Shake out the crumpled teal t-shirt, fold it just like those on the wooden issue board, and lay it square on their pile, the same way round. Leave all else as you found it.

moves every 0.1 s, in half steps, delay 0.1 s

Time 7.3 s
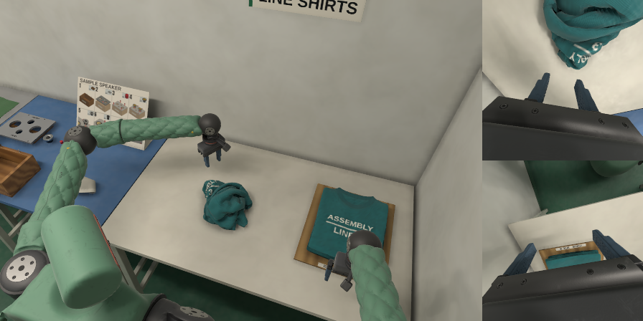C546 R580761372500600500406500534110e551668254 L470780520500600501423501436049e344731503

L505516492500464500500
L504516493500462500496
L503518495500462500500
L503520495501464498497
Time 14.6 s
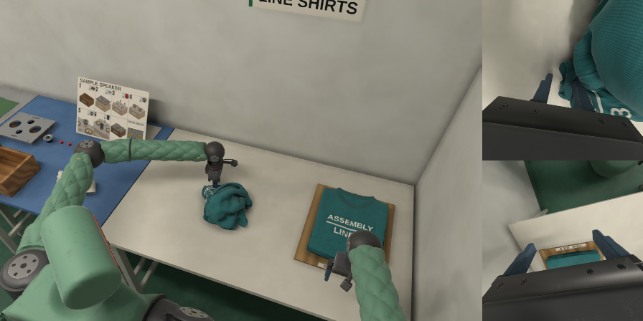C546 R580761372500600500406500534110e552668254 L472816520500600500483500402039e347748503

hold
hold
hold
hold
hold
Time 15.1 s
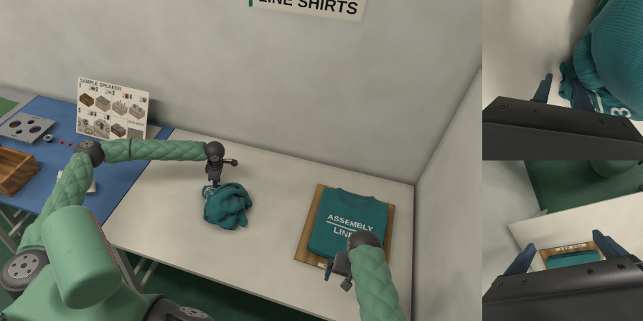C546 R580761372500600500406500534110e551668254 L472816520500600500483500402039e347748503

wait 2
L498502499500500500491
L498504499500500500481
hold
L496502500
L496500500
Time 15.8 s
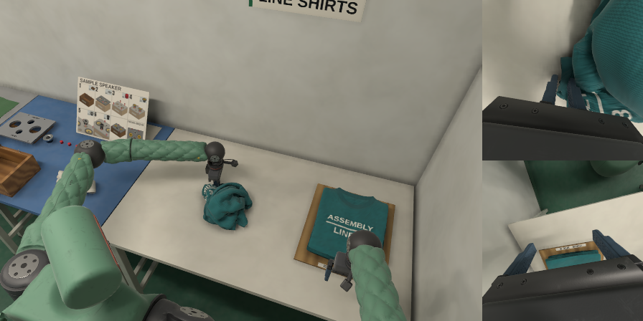C546 R580761372500600500406500534110e551668254 L472817520500600500483500402020e348749503

L497500501501500498490
L498500499
hold
hold
L498498499500500500495
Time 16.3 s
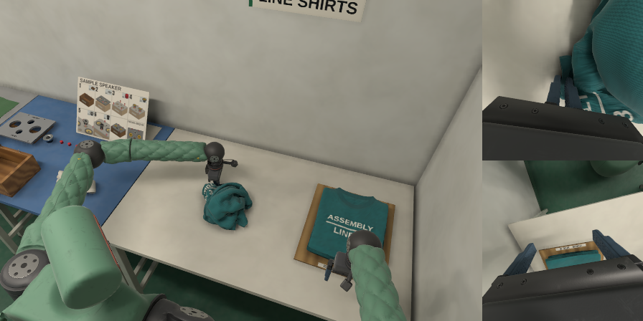C546 R580761372500600500406500534110e551668254 L472817520500600500483500402010e347749503

L498498499500500500495
hold
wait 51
R497494498 L497496501
R497490498e512498510 L497490501e510496499
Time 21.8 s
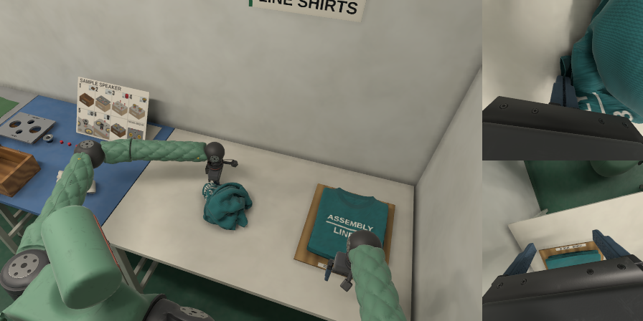C546 R580761372500600500406500534110e551668254 L472817520500600500483500402002e347749503

R498480499e514488511 L498482499e510488499
R498472499e514478511 L498472499e510478499
R497464498e513470513 L497464498e510472499
R497456498e514464511 L497456498e510464499
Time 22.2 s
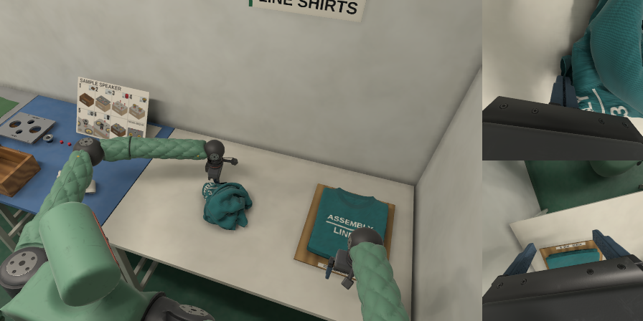C546 R580757372500600500406500534110e551665254 L472814520500600500483500402002e347746503

R497448498e514460511 L498448499e510458499
R498444499e512458510 L498444499e512456500
R498444499e511458512 L498444499e512456500
R498444499e511458512 L498444499e510456499
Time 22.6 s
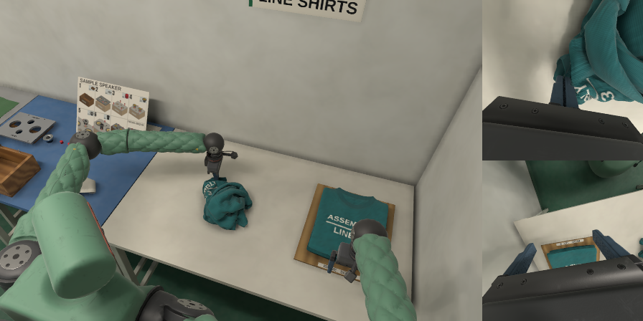C546 R580747372500600500406500534110e551656254 L472803520500600500483500402002e347736503

R497450498e514460511 L497450498e510460499
R497452498e514460511 L497452498e510460499
R497452498e514460511 L498454499e512460500
R497452498e513460513 L498452499e512460500
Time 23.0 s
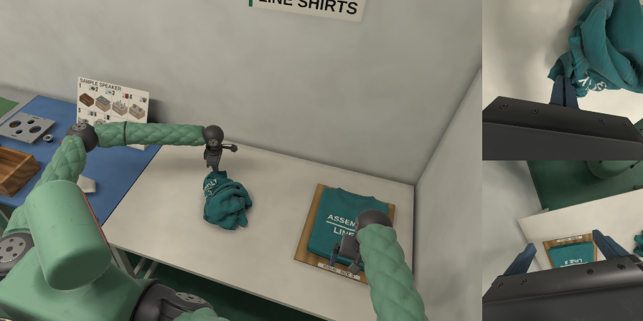C546 R580737372500600500406500534110e551646254 L472793520500600500483500402002e347727503

R497454498e513462513 L498454499e512462500
R497458498e516464512 L497456498e512464500
R497454498e516462512 L497454498e512462500
R498450499e515460514 L497450501e512458500
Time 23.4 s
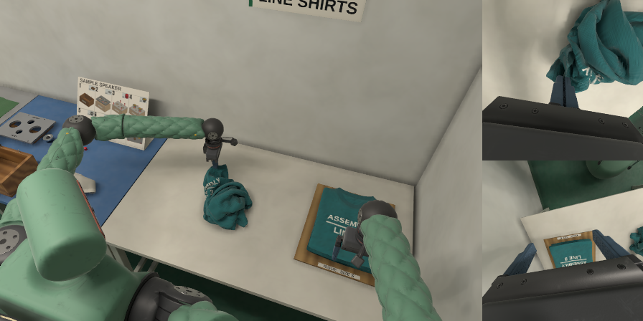C546 R580728372500600500406500534110e551637253 L472784520500600500483500402002e347717503

R497452498e513462513 L497454501e512462500
R497454498e515464514 L497456498e512464500
R496452500e516462512 L497454498e512462500
R498454499e516460515 L498452499e512460500
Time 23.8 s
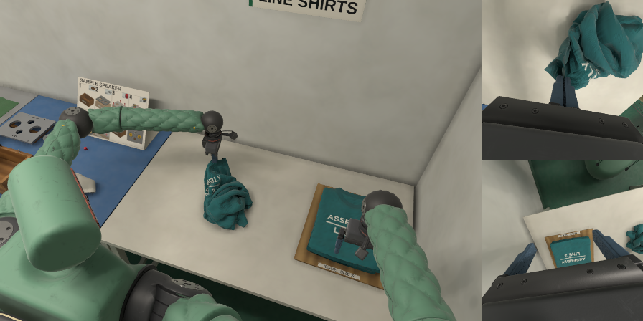C546 R580719372500600500406500534110e551628253 L472775520500600500483500402002e347708503

R497454498e515460514 L498452499e512460500
R497454498e513462513 L497454498e512462500
R497454498e516464512 L497456498e512464500
R497452498e516462512 L497452498e512460500
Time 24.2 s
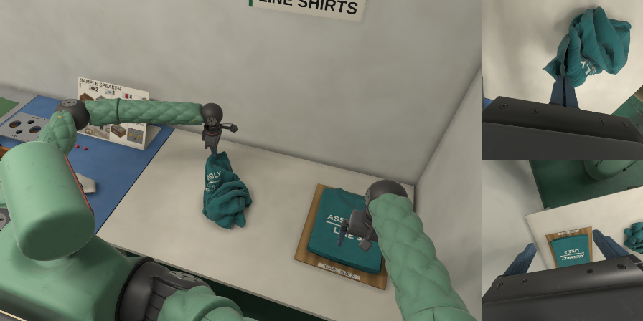C546 R580710372500600500406500534110e551619253 L472766520500600500483500402002e347699503

R497452498e516460512 L498452499e513460499
R497450498e515460514 L498450499e513458499
R497454498e515462514 L497454498e513462499
R498454499e516462515 L496452500e512462500
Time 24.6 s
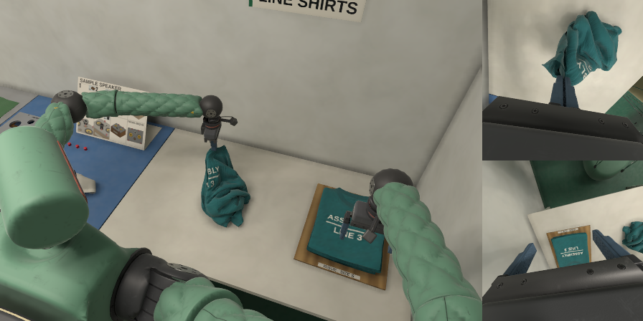C546 R580700372500600500406500534110e551610253 L472757520500600500483500402002e347690503

R497454498e516464515 L496454500e512462500
R496452500e516464512 L498454499e514462500
R497456498e516464515 L498456499e514464500
R497462498e518464516 L497462498e514466500
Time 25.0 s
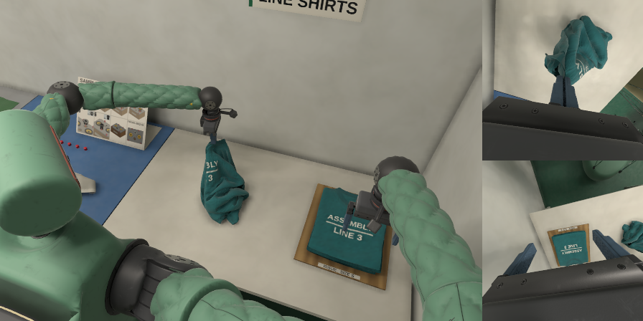C546 R580691372500600500406500534110e551600253 L472748520500600500483500402002e347681503

R497470498e520468517 L497470498e513470499
R497478498e518480516 L497478498e514482500
R497486498e516494515
hold
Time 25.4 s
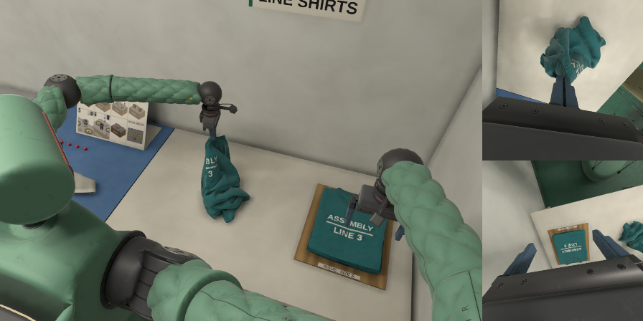C546 R580687372500600500406500534110e551593254 L472743520500600500483500402002e347674503

hold
R497496498
hold
hold
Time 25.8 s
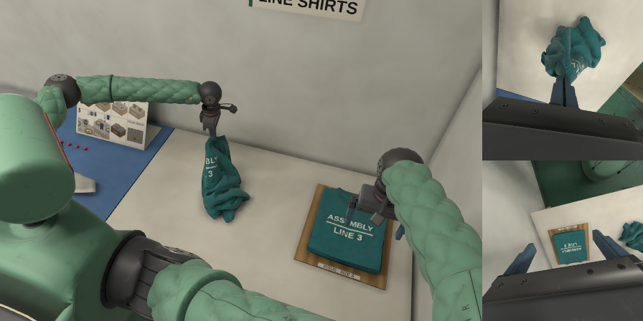C546 R580686372500600500406500534110e551593254 L472743520500600500483500402002e347674503

hold
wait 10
B500507500
B500522500
L493494500 B500537500
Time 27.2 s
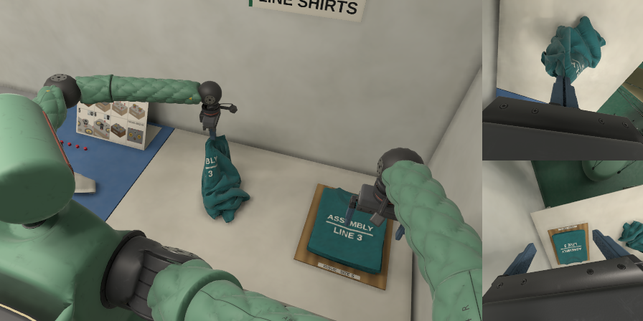C546 R580687372500600500406500534110e550593254 L472743520500600500483500402002e346674503

B500543500
B501541500
R494494498 B501530500
hold
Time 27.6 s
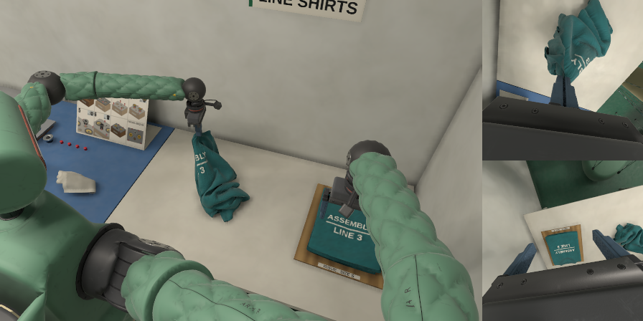C546 R562685378500600500406501534110e535592259 L455742526501600500483500402002e329674509

hold
hold
hold
hold
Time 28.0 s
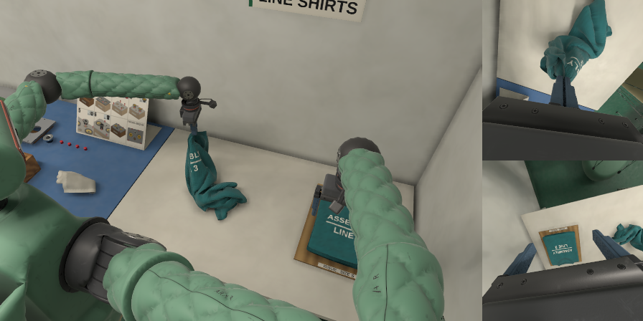C546 R562687379499600500406499534110e533593261 L454743527500600500483500402002e329674510

hold
hold
hold
hold
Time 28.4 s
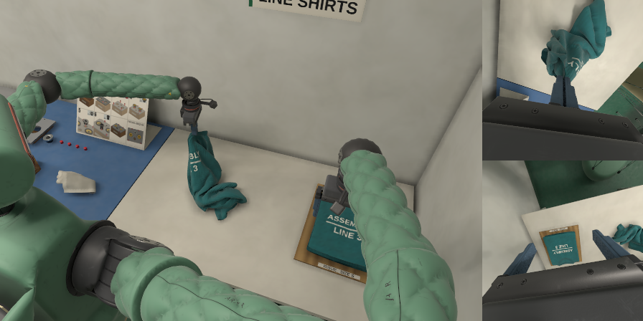C546 R560686379500600500406500534110e532592261 L452742527500600500483500401002e327674510

hold
R503500495 L503496495
hold
L491494499
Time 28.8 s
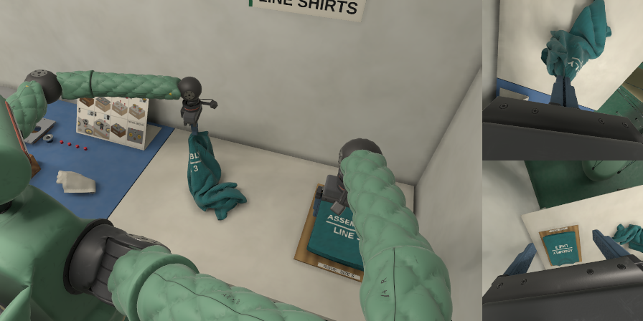C546 R562687379499600500406500534110e532593261 L454743527500600500483500402002e328674510

R478486517508490503500 L488470490
R464480538515478507500 L486438477500502500500
R459478550521472508500 L490418467500504500500
R461478551522470510500 L493414462500506500500
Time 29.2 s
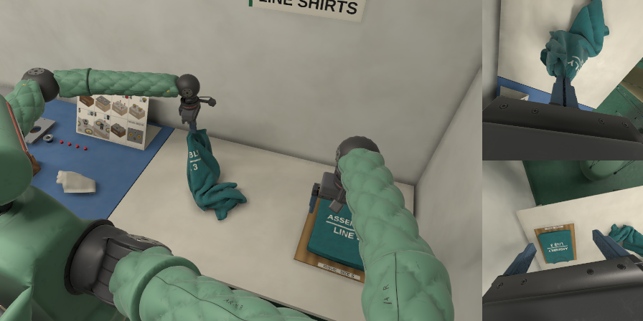C546 R558685383497600505404496527110e534596260 L452737525500600500482500402002e326671510

R461478551524470511500 L494412461
R458476551523470512500 L490414463500504500500
R453474551523470512500 L488414466500504500500
R453474551522470510500 L487416465
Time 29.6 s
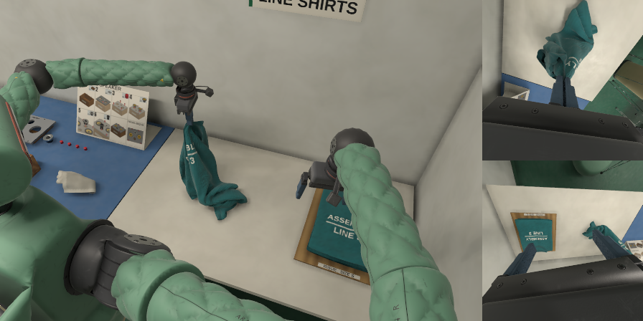C546 R550681394487597519401486504110e541608258 L451720517500600501479501402002e324663510

R453476551522470510500 L487416465497504501500
R453476551524470511500 L488414464e504458498
R457474549524472511500 L489416465500504500500
R457474549522472510500 L490416463500504500500
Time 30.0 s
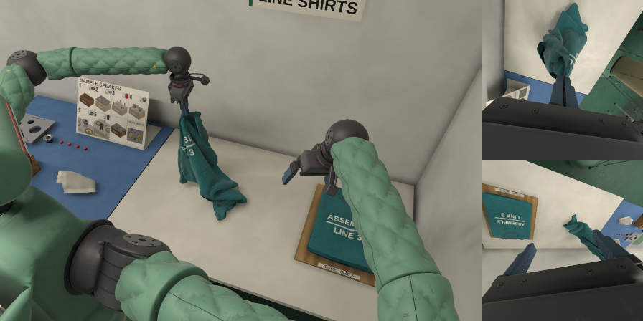C546 R541676405475592530404480480110e550621261 L449703510500600500477500403002e322654509

R454474549522470510500 L490414463500504500500
R455476547523470512500 L489416465500504500500
R455474547523470512500 L488416464500504500500
R453474548522470510500 L488414464500504500500
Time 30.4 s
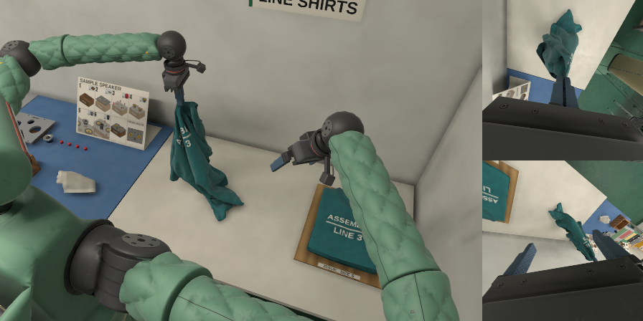C546 R533671415461584538412478457110e558633268 L448686503500600500474500404002e321646508

R451474547522470510500 L488414464499504502500
R454472546524470511500 L488414464499504502500e517456492
R457472546523472512500 L488414464500504500500e515454491
R456474543521472511500 L490414463500504500500e511440486
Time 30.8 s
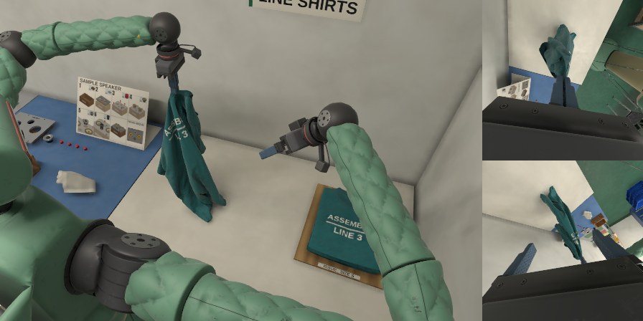C546 R524666426446574540426481436110e567647279 L446669496500600500471500404002e321636507

R453474544522470510500 L488414464500504500500e507422478
R455474545524470511500 L488414464500504500500e507428478
R455472545524470511500 L488414464500504500500e511448483
R456474543522472510500 L489418465500504500500e512446481
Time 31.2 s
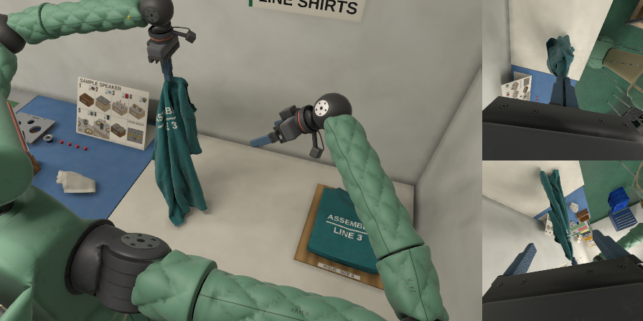C546 R515662436432563538443488419110e573661295 L444651489500600500468500405002e320622502

R455474545522470510500 L488416466500504500500e507426471
R456472543521470511500 L488416466500504500500e507432471
R468480527516480508500 L489440472e511462483
R485490509 L494474487
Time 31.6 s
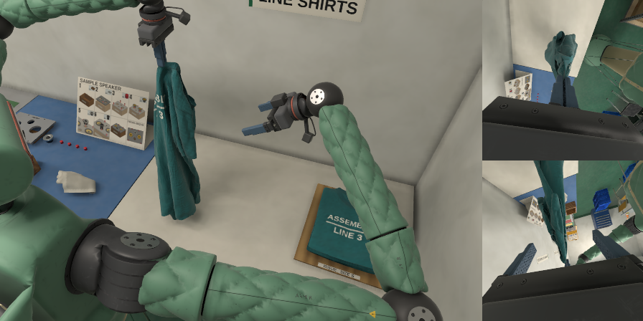C546 R507657445421552532462498408110e577676314 L442635482500600501466501406002e320607497

hold
hold
hold
hold
